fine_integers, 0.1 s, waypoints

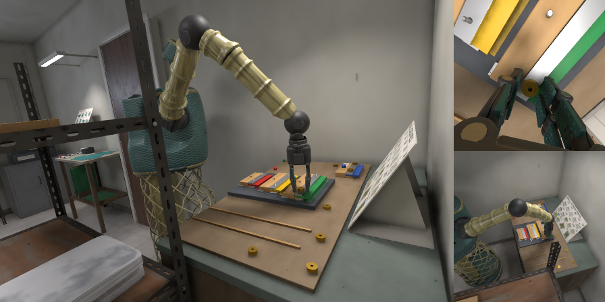R 673 -576 83, 0 0 -100, 99 -15 0, 32. Camera 563 -1425 404, -17 97 -19, 98 15 -12
67298,-57579,8252,23782,20488,-40,3176

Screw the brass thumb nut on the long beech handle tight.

67355,-57630,8178,25641,18126,-40,0
